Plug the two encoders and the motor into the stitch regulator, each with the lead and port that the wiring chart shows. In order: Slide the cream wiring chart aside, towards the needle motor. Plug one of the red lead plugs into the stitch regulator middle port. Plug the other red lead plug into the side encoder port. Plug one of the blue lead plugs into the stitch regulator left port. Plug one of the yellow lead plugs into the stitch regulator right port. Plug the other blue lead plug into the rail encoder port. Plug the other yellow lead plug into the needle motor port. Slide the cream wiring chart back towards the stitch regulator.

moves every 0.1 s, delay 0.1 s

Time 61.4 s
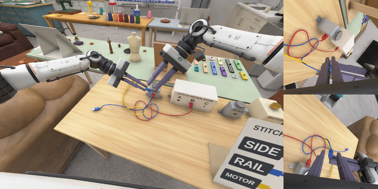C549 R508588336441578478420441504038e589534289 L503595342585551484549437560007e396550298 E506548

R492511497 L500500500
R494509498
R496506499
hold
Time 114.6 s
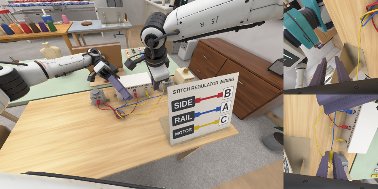C549 R516589341512596526477477595013e567498284 L485586318564532430520581555027e403550302 E506548

R535498532496525506500
R536498526497525507500
R537500520498525507500
R539502515498525507500
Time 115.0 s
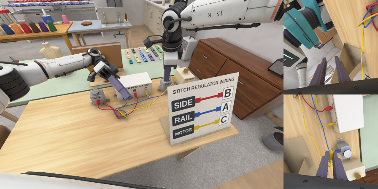C549 R531588353510598516516483597013e571504287 L485586318564532430520581555027e402550302 E506548

R539505511499525507500
R539509508499525507500
R538515507500525507500
R537520507501525508500e529517496
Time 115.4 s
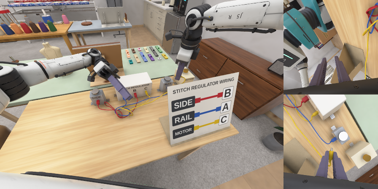C549 R548591358504599511553489584013e580509286 L485585318564532430520581555027e402550302 E506548

R536525507502525508500e529520495
R536530508503525507500
R534534510503525507500
R533536513504524506500e520528497
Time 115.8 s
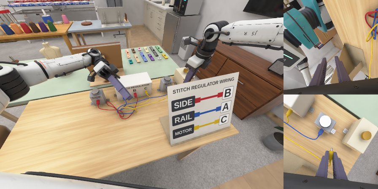C549 R566604362496599514584496554013e593519284 L485585318564532430520581555027e402550302 E506548

R530536516504521505500e513529500
R524532518504517504500
R518525517503512503500
R512519515502508501500
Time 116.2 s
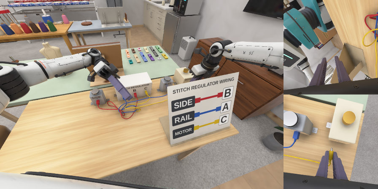C549 R576617368494598519595500531013e596528284 L485585318564532430520581555027e402550302 E506548

R507512512502505500500
R503506506
hold
R501499500500500500500
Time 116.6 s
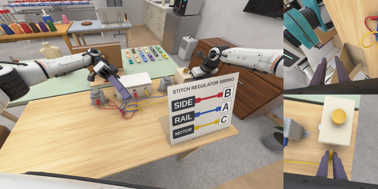C549 R579622372495597522597500525013e594534286 L485585318564532430520581555027e402550302 E506548

R500499500
hold
hold
R499500504
R499501508
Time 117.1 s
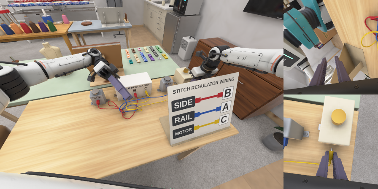C549 R579622372494597522597500525013e594534286 L485585318564532430520581555027e403550302 E506548

R498501507
R498500505
R499500504
R499500505
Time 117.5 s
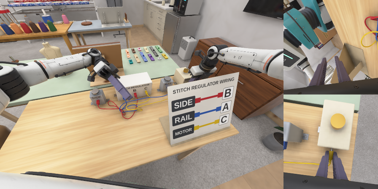C549 R578622374494598521597500525013e591536288 L485585318564532430520581555027e403550302 E506548

R498499506
R498499507
hold
hold
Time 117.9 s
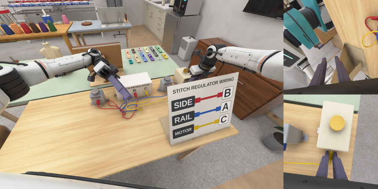C549 R578622376495598520597500525013e588537290 L485585318564532430520581555027e402550302 E506548

hold
R498499506
R497500508
R497500510
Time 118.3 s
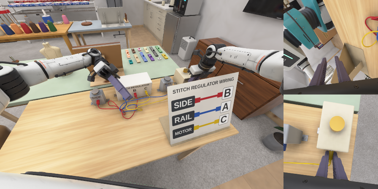C549 R578622376495598520597500525013e588538290 L485585318564532430520581555027e402550302 E506548

R497500511
R497500510 L500501501
R497500510
hold
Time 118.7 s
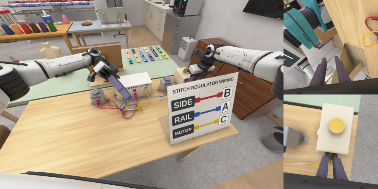C548 R578622377495598520597500525013e585539292 L485585318564532430520581555027e402550303 E506548

hold
R498500506
R499500502
R500500499
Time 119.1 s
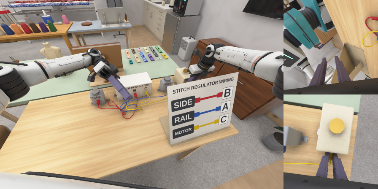C549 R578622377495598521597500525013e587538290 L485585318564532430520581555027e402550302 E506548

R500499498
hold
R500499498
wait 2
R501499497500500500515 L501500500500500500517
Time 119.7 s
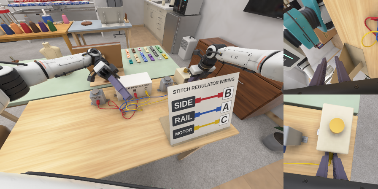C549 R578622377494597522597500525013e588537289 L485585318564532430520581555027e402550302 E506548

hold
R500499498 L499500499
hold
hold
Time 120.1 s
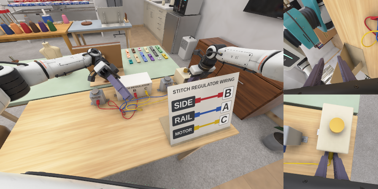C549 R578622376494597522597500525027e589537289 L485585318564532430520581555044e403550302 E506548

hold
R501494499 L501495503
R501483498 L502487508
R502472496 L510480514
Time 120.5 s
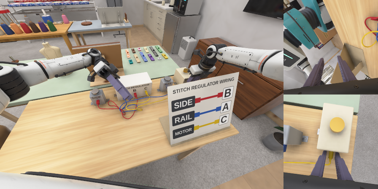C549 R578621376494597522597500525028e589536289 L485585318564532430520581555044e403550302 E506548

R505467493 L523474517501500500500
R506465490 L537473517502499501500
R507465489 L545477513502499501500
R506470491 L550482510503499501500
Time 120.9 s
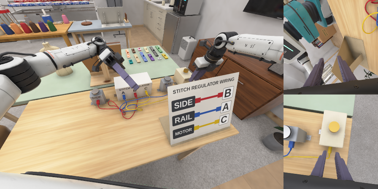C549 R580607373495597522597500525028e594528285 L494575325564533431519580556044e413545307 E506548

R504481493 L553486508505497502500
R502489495 L554489506508496504500
R502491497 L553490505511495506500
R501492498 L553489506513493508500
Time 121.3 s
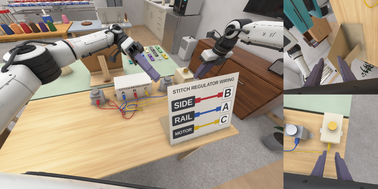C549 R581598370495597522597500525028e598522282 L517568328565540435515577563044e430540310 E506548

R500493499 L551487507515491511500
R498495500 L548488506515490514500
R496497500 L545491504514489515500
R495500500 L539498502511491513500
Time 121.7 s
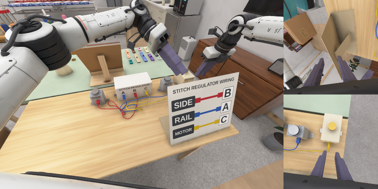C549 R582595370495597522597500525028e598521281 L539563330563562453495563578044e444527309 E506548

R495501500e497496501 L531506499507493509500
R496501500 L521508498504496505500
R497499500 L508505499502498502500
hold
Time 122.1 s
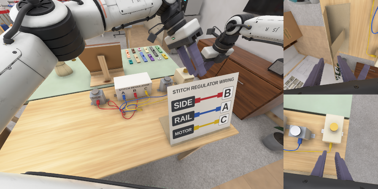C549 R579595370494597522597500525028e597520282 L553564330556576467479551583044e456520305 E506548

hold
hold
hold
hold
L506508497
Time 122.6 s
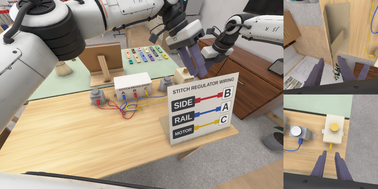C549 R579595370494597522597500525028e597520282 L553564330556576468478551583044e456520305 E506548

L512516494
L515519492
L513518493
L510514494
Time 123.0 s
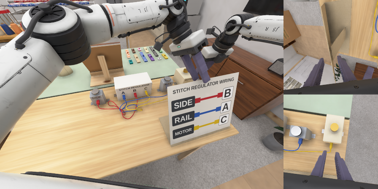C549 R579595370494597522597500525028e597520282 L559572327556576468478551583044e459523305 E506548

L507510496
L504505498
hold
hold
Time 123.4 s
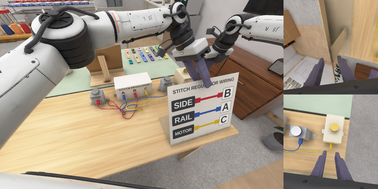C549 R579595370494597522597500525028e597520282 L561574326556576468478551583044e460524305 E506548

hold
L500500500500500500460
L500500500500500500460
L500500500500500500460
hold
L500500500500500500462
hold
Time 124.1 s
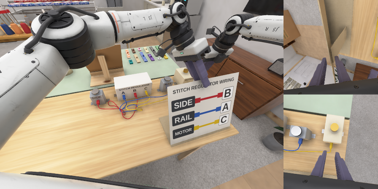C549 R579595370494597522597500525028e597520282 L561574326556576468478551583017e460524305 E506548

hold
hold
L493499499
L482499498
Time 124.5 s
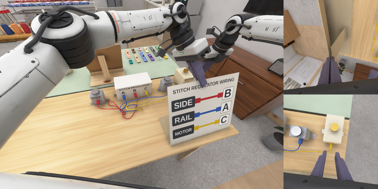C549 R579595370494597522597500525028e597520282 L560574326556577469478550583002e460524305 E506548

L467498496
L453498492499500500500e446487505
L443499490
R500499499 L439499490
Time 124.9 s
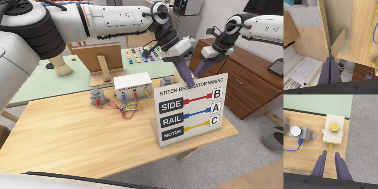C549 R579595370494597522597500525028e597520282 L544574324557576469477550583002e444520308 E506548

L438499492
L438500494499500501500
L438500496
L438499497
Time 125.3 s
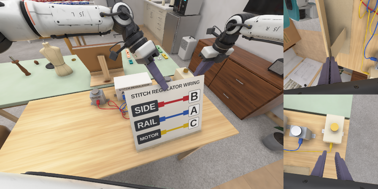C549 R579595369494597522597500525028e597519281 L517574321556577470476550583002e417518305 E506548

L438499499
L440500502499500500500
L446500503
L454500502
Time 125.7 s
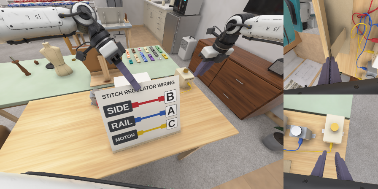C549 R579595369494597522597500525028e597519281 L491574321557577469476551583002e396520296 E506548

L464500502
L474501501
L484501501
L493500500
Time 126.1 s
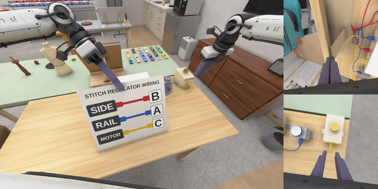C549 R579595369494597522597500525028e597519281 L477574322557576469477551583002e386522290 E506548

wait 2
L500500500500500500540
L500500500500500500540
L500500500500500500540
L500500500500500500540
L500500500499500500540
L500500500499500500540
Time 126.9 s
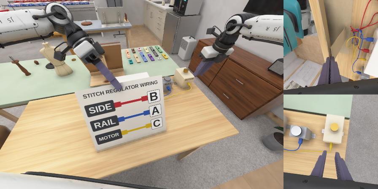C549 R579595369494597522597500525028e597519281 L476574322557577469477550583002e385523289 E506548

L500500500500500500540
L500500500500500500540
L500500500500500500540
hold
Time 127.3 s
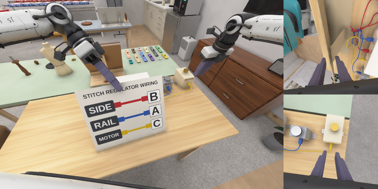C549 R579595369494597522597500525028e597519282 L476574322557576469477551583042e385523289 E506548

hold
hold
L499498501
L493491504
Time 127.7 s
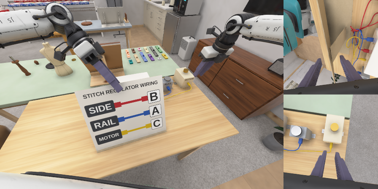C549 R579595369494597522597500525028e597519281 L476574322557576469477551583060e385523289 E506548

L486482507
L481474510
L479471511
L478470512
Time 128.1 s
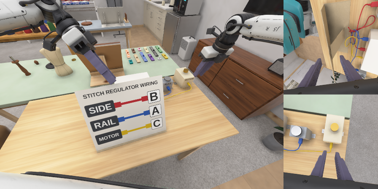C549 R579595369494597522597500525028e597519282 L469564326557576469477551583060e384520287 E506548

L478470512
L481475509
L486482507
L493490504
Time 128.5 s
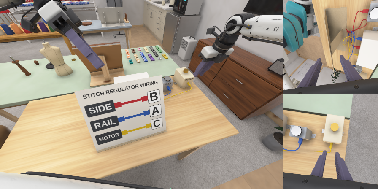C549 R579595369494597522597500525028e597519281 L461554330557576469477551583060e385518287 E506548

hold
hold
hold
hold
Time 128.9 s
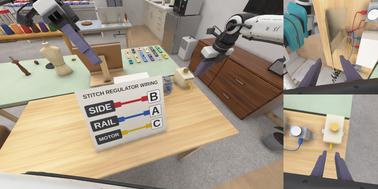C549 R579595369494597522597500525028e597519281 L460552331557576469477551583060e386517287 E506548

hold
hold
hold
hold
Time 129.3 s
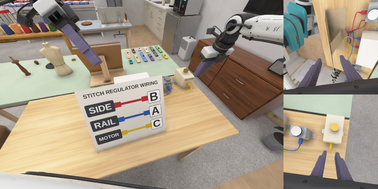C549 R579595369494597522597500525028e597519281 L460552331557576469477551583060e386517287 E506548

hold
hold
hold
hold
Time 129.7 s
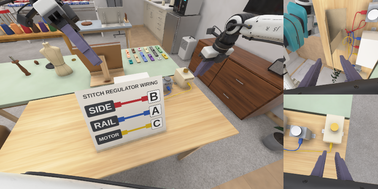C549 R579595369494597522597500525028e597519281 L460552331557576469477551583060e386517287 E506548

done
